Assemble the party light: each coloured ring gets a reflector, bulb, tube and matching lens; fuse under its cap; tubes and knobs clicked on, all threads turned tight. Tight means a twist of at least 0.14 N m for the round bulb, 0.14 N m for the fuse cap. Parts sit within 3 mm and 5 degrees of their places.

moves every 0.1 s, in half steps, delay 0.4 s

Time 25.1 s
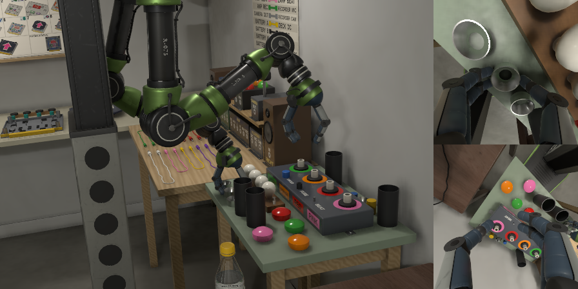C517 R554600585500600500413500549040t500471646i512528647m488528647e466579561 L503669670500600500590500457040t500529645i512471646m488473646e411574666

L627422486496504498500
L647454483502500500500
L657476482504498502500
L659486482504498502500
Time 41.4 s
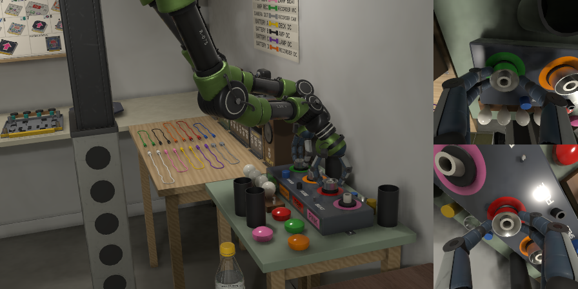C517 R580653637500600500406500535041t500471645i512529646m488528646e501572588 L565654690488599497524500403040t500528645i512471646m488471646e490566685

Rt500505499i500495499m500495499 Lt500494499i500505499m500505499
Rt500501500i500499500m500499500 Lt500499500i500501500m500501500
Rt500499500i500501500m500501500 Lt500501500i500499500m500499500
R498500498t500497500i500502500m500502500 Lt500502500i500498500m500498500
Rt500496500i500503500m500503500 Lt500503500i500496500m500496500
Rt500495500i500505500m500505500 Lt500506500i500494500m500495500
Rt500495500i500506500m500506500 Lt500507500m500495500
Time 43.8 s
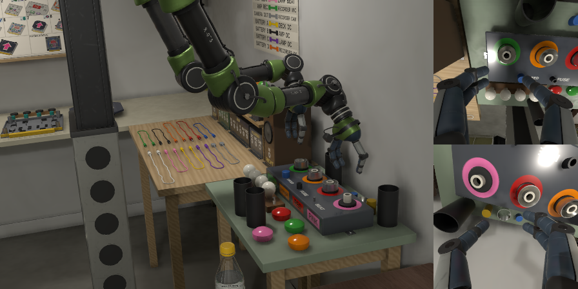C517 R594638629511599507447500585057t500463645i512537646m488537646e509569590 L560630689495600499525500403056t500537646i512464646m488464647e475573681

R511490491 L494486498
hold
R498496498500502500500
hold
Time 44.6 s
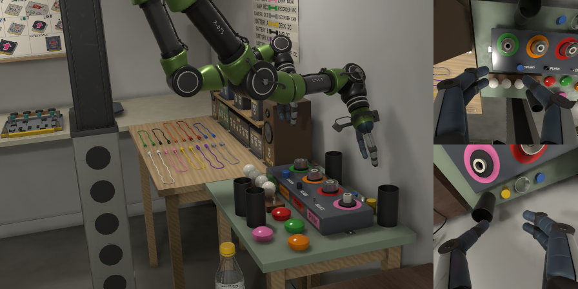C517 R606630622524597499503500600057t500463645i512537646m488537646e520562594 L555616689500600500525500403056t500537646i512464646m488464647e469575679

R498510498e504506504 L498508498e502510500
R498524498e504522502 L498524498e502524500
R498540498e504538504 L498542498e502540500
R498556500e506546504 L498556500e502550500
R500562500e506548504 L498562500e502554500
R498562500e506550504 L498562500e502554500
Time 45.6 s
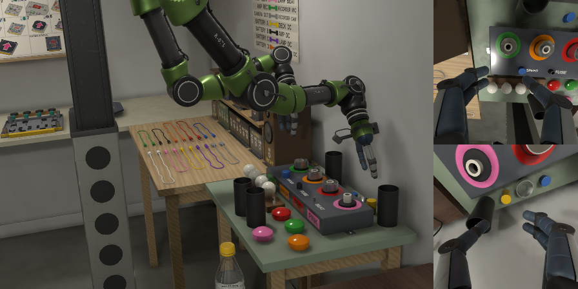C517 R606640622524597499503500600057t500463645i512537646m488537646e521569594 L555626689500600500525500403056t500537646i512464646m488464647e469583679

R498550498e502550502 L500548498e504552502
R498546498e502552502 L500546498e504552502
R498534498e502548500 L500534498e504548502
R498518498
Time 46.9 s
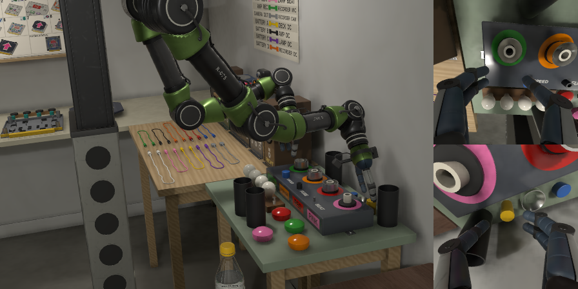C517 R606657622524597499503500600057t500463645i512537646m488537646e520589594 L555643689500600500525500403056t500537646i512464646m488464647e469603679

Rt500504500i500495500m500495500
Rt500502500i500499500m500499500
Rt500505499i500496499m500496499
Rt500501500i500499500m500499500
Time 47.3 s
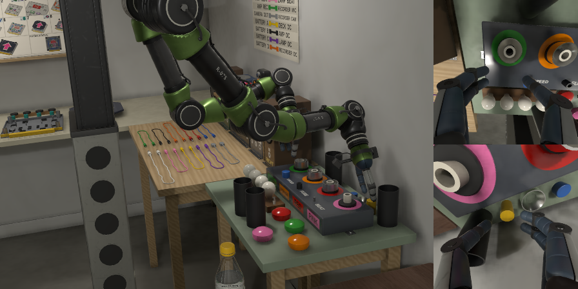C517 R606657622524597499503500600048t500467645i512532647m488532647e520589594 L555643689500600500525500403056t500537646i512464646m488464647e469603679

Rt500504499i500496499m500496499
Rt500500501i500499500m500499500
R498502500t500504500i500497500m500497500 L498498498
R500514500t500499501i500501501m500501501
R500528502
R500536500
R498536500
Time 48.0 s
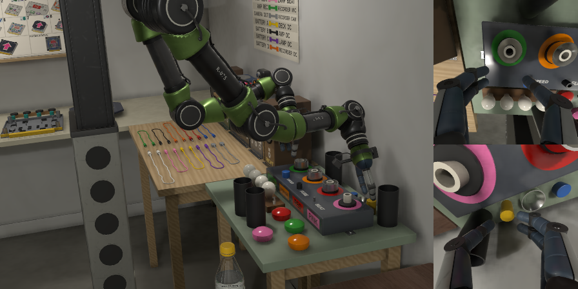C517 R606657622524597499503500600036t500473645i512526646m488526646e520589594 L555643689500600500525500403056t500537646i512464646m488464647e469603679

R498524500t500499500
hold
hold
R498500498
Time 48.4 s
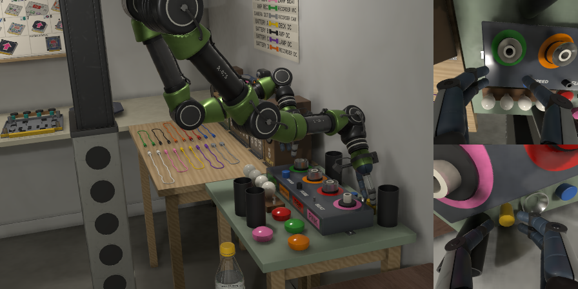C517 R606662622524597499503500600037t500472645i512527647m488527647e522588595 L555643689500600500525500403056t500537646i512464646m488464647e469603679

hold
Rt500501500i500499500m500499500
Rt500505500i500495500m500495500
hold
Rt500505500i500495500m500495500
Rt500505500i500495500m500495500
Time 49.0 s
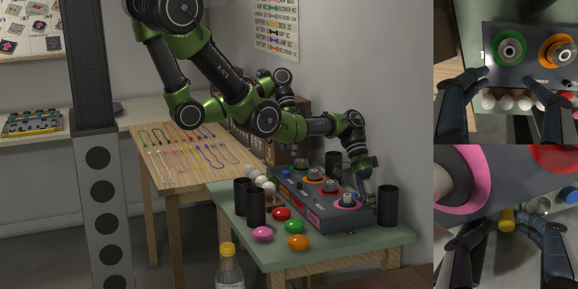C517 R606664622524597499503500600038t500472646i512527647m488527647e522587595 L555643689500600500525500403056t500537646i512464646m488464647e469603679

Rt500505500i500495500m500495500
Rt500505500i500495500m500495500
Rt500500499i500495500m500499500
Rt500501499i500499499m500498499
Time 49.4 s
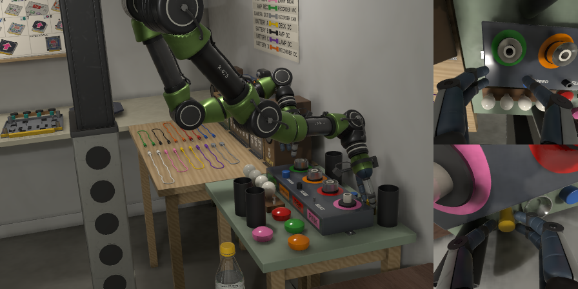C517 R606664622524597499503500600028t500477645i512522647m488522647e522587595 L555643689500600500525500403056t500537646i512464646m488464647e469603679

Rt500505498i500497498m500496498
R498498498t500509498i500496498m500494498
Rt500511497i500494498m500493498
Rt500509497
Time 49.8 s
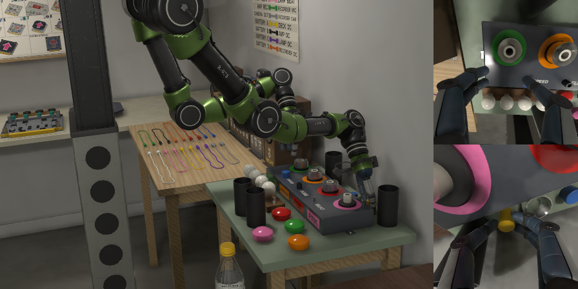C517 R606664622524597499503500600023t500479646i512518647m488520647e522587595 L555643689500600500525500403056t500537646i512464646m488464647e469603679

R496480500498498498500
R492452503494498494500m500492497
R480416498487494491500
R461388487479490486500
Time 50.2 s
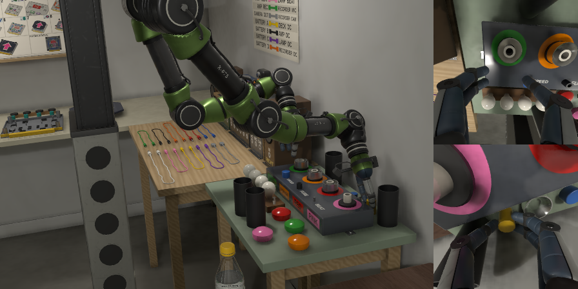C517 R606664622524597499503500600020t500481645i512518646m488519647e522587595 L555643689500600500525500403056t500537646i512464646m488464647e469603679

R441382464477482486500
R423396438481474485500
R411426409487466491500
R403458387494460496500
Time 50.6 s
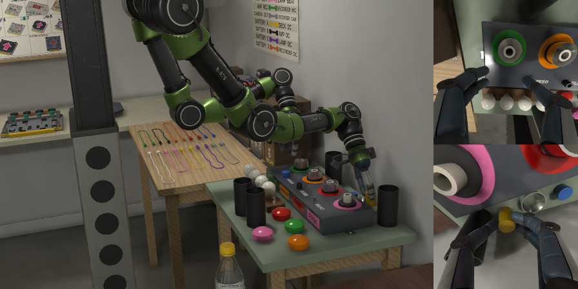C517 R605655622527596496501504600020t500481645i512518646m488519646e519590595 L555643689500600500525500403056t500537646i512464646m488464647e469603679

R400484375498458500500
R396502374502456504500
R390516380505458508500
R383524389505458510500
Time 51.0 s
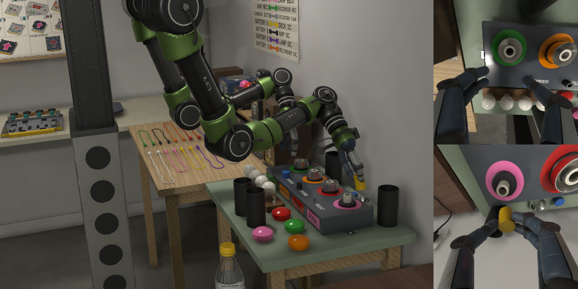C517 R593639612535593492486514598020t500481645i512518646m488519646e503600586 L554643689500600500525500403056t500537646i512464646m488464647e469603679

R374530405505460510500
R366534422505464510500
R359540439505466510500
R356546453505470510500
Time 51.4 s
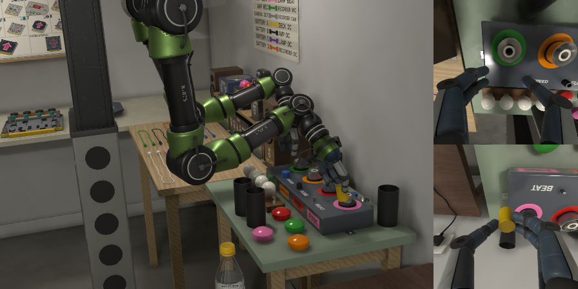C517 R575640592533594502461512592020t500481645i512518646m488519646e479607568 L555643689500600500525500403056t500537646i512464646m488464647e470603679

R359554461503470510500
R365564464503472510500
R385566465503474508500
R411564469502480506500
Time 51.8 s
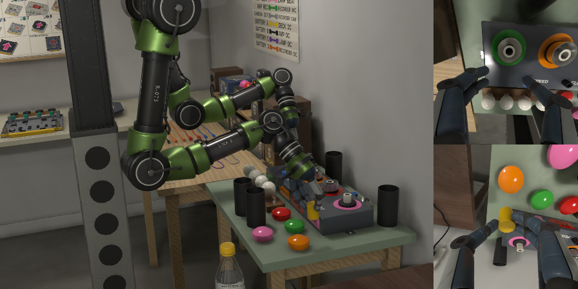C517 R553647579526596511442506581020t500481645i512518646m488519646e452604555 L555643689500600500525500403056t500537646i512464646m488464647e470603680

R444546476500486504500
R471526486
hold
hold
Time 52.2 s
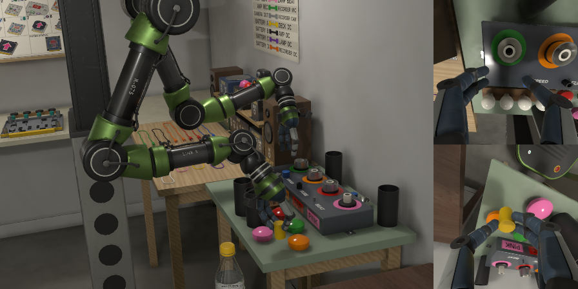C517 R532657573519597517430502571020t500481645i512518646m488519646e429594549 L554643689500600500525500403056t500537646i512464646m488464647e470603680

hold
hold
R498502500
R498506500
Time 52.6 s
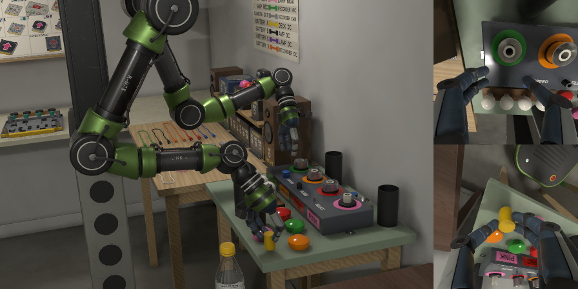C517 R527662571517597517426501568020t500481645i512518646m488519646e423590551 L555643689500600500525500403056t500537646i512464646m488464647e470603680

R498510500
R498510500
R498510500
R498508500
hold
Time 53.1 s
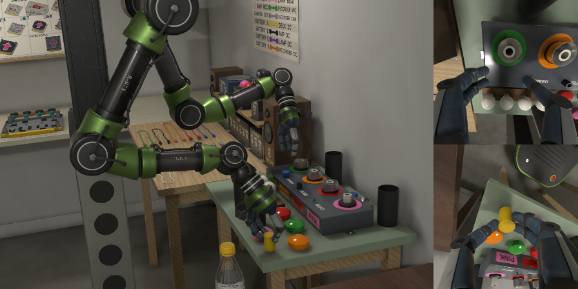C517 R526662571517597517426501568020t500481645i512518646m488519646e423590551 L555643689500600500525500403056t500537646i512464646m488464647e470603680

hold
hold
Rt500507498m500493498
Rt500504499i500497499m500497499
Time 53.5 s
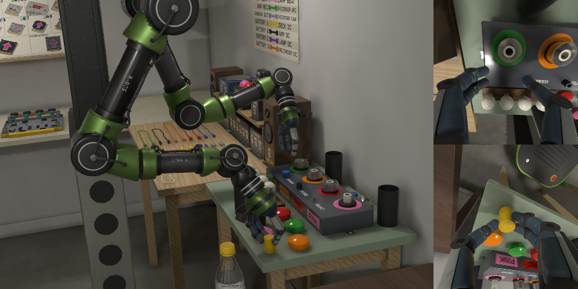C517 R526664571517597517426501568020t500481645i512518646m488519646e423591551 L555643689500600500525500403056t500537646i512464646m488464647e470603680

Rt500499500i500501500m500501500
Rt500498500i500502500m500502500
Rt500497500i500503500m500503500
Rt500497500i500504500m500504500
Rt500492500i500509500m500508500
Rt500485500i500516500m500514500
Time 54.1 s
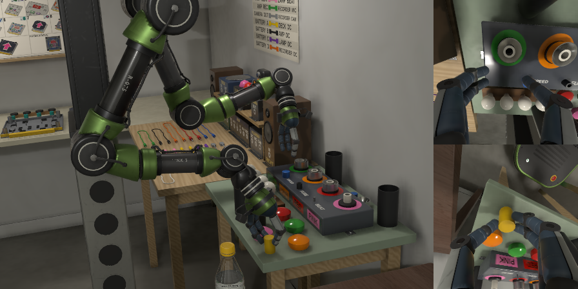C517 R526664571517597517426501568022t500480645i512518646m488520646e423591550 L555643689500600500525500403056t500537646i512464646m488464647e470603680

hold
Rt500491500
Rm500504500
hold
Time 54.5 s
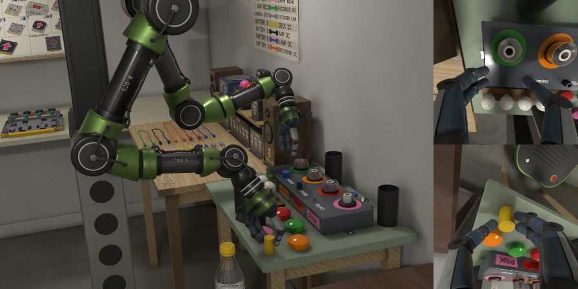C517 R526664571517597517426501568031t500476645i512523646m488524647e423591550 L555643689500600500525500403056t500537646i512464646m488464647e470603680

hold
R500486498
R500464498
R517448509500504502500
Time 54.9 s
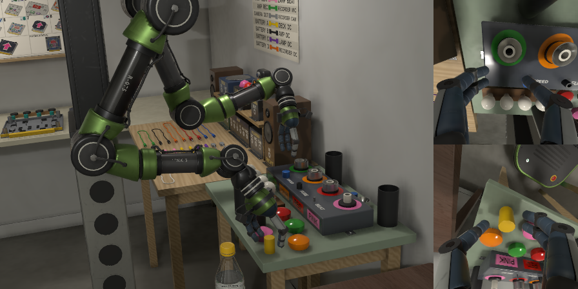C517 R526664571517597517426501568056t500463645i512536646m488536647e423591550 L555643689500600500525500403056t500537646i512464646m488464647e470603680

R542444525500510504500
R576448546500516506500
R603456564501524508500
R620460577501528508500
R629464584499532508500
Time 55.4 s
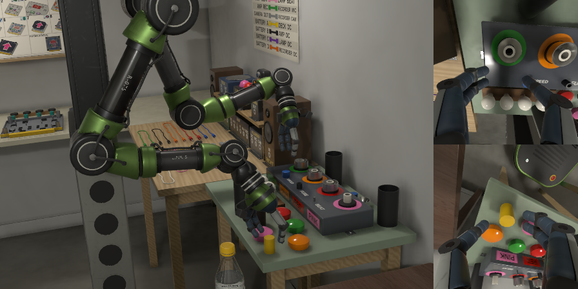C517 R527660571516597517427500568057t500463645i512537646m488536647e423591551 L555643689500600500525500403056t500537646i512464646m488464647e470603680

R629464588498534506500
R628466592496536504500
R626470595496536504500
R626476599494534502500
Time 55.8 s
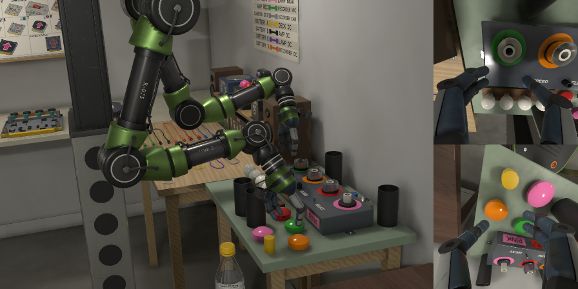C517 R542652580515598516435498576057t500463645i512537646m488536647e443601552 L555643689500600500525500403056t500537646i512464646m488464647e470603680

R624484601496534502500
R622492603496532504500
R616506605498528504500
R613520608500524504500
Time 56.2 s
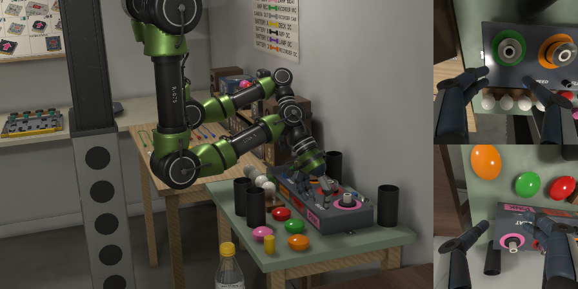C517 R564647595514598511452497588057t500463645i512537646m488536647e473607564 L555643689500600500525500403056t500537646i512464646m488464647e470603679

R598538605500518502500
R580556600498512502500
R557568588498504502500
R534570572498498500500
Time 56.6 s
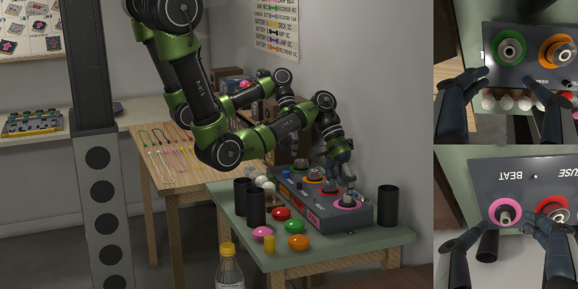C517 R586646612513599506470499595057t500463645i512537646m488536647e500602581 L555643689500600500525500403056t500537646i512464646m488464647e470603679

R514558549500494500500
R502536524
hold
R498504500
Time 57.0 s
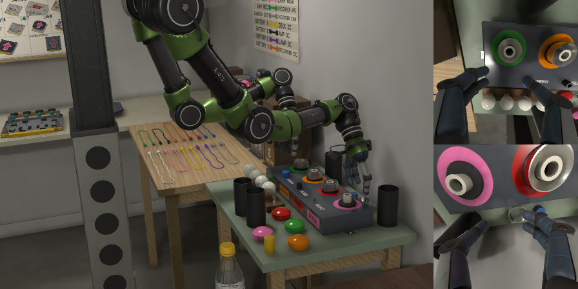C517 R601655630512599503478499598057t500463645i512537646m488536647e519589596 L555643689500600500525500403056t500537646i512464646m488464647e469603679

hold
hold
R500514498
R502526500
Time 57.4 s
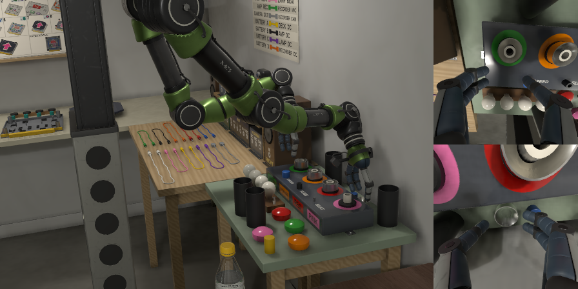C517 R603662636511599503476500597057t500463645i512537646m488536647e525583602 L555643689500600500525500403056t500537646i512464646m488464647e469603679

R502536500
R500534500500500498500
R498524498
hold
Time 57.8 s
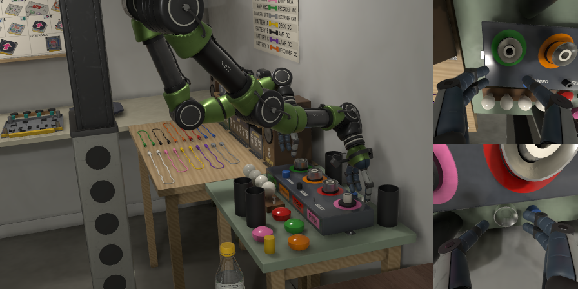C517 R603663636512599503476500597057t500463645i512537646m488536647e525582602 L555643689500600500525500403056t500537646i512464646m488464647e469603679

hold
hold
hold
hold
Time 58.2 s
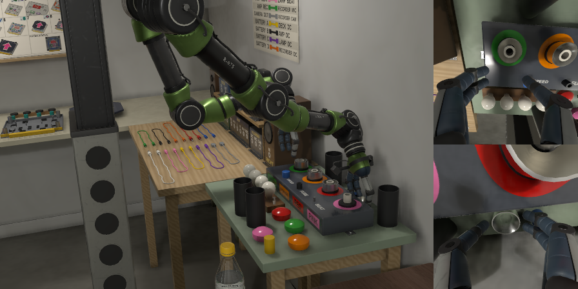C517 R604669636512599503476500597057t500463645i512537646m488536647e528578605 L555643689500600500525500403056t500537646i512464646m488464647e469603679

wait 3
R496496496t500505500i500495500m500495500
hold
Rt500505500m500495500
R498498498t500505500i500495500m500495500
Rt500505500i500495500m500495500
R498498498t500505500m500495500
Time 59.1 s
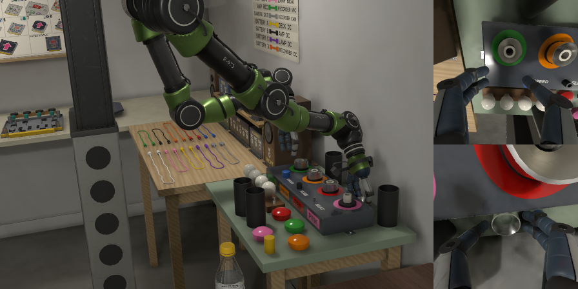C517 R603669636512599503476500597053t500465645i512535646m488535647e528578605 L555643689500600500525500403056t500537646i512464646m488464647e469603679

Rt500499500i500495500m500499500
Rt500502500i500499500m500498500
Rt500505499i500497500m500496499
Rt500510498i500496499m500494499
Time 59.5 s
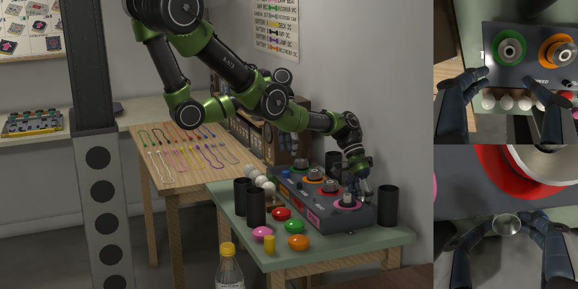C517 R603669636512599503476500597043t500470645i512529646m488530647e528579605 L555643689500600500525500403056t500537646i512464646m488464647e469603679

R498484498i500495498m500493498
R498458496t500510497i500493498m500492498
R495428486500498500500t500509498
R490400471500494500500
R474394450500490500500
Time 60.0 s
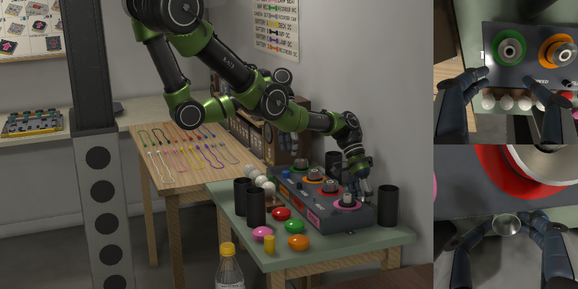C517 R603669636512599503476500597041t500471645i512528647m488529647e528579605 L555643689500600500525500403056t500537646i512464646m488464647e469603679

R452402429500488500500
R433424411500486500500
R422446398498486500500
R426470401498486502500
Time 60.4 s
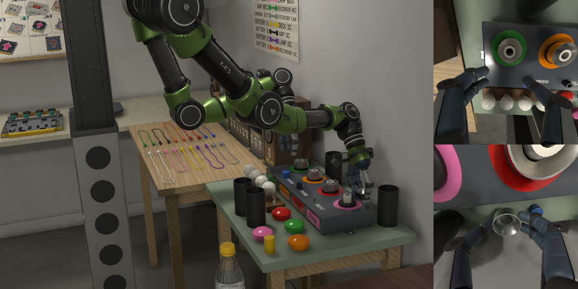C517 R603660635512599503474500597040t500472645i512528646m488529647e523585600 L555643689500600500525500403056t500537646i512464646m488464647e469603679

R438492419498488502500
R457504443
R476508470
hold
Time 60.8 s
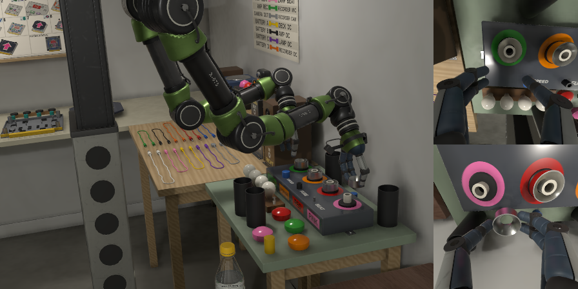C517 R594646622512599505467500594040t500471645i512528646m488529647e509597588 L555643689500600500525500403056t500537646i512464646m488464647e469603679

hold
R498498498
hold
hold
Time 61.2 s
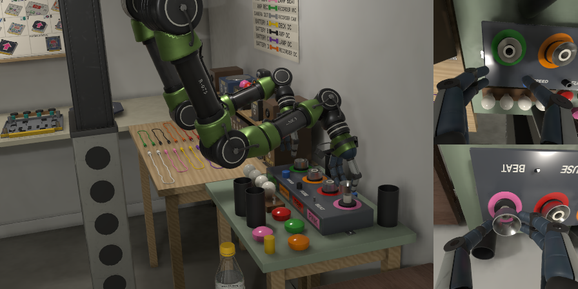C517 R586645611511599505462500593040t500471645i512528646m488529647e500602580 L554643689500600500525500403056t500537646i512464646m488464647e470603679

hold
hold
hold
hold
hold
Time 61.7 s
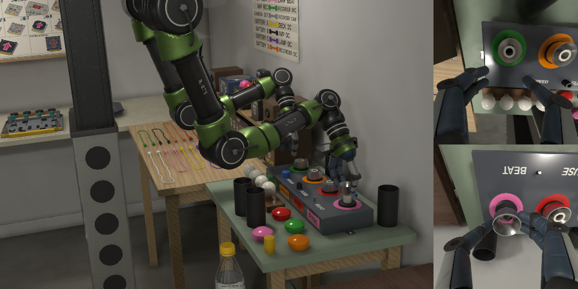C517 R586645610511599504462500593040t500471645i512528646m488529647e499602580 L555643689500600500525500403056t500537646i512464646m488464647e469603679

R498500498
R500502498
R500504498
R502506500
R502508500
R500510500
R498512500
R498512498
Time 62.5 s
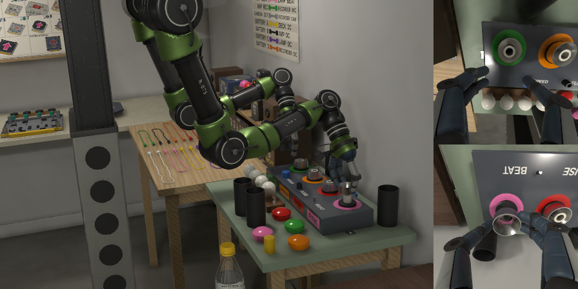C517 R586646610511599504462500593040t500471645i512528646m488529647e499602580 L555643689500600500525500403056t500537646i512464646m488464647e469603679

R498512498
R498512498
R498512500
R498512500
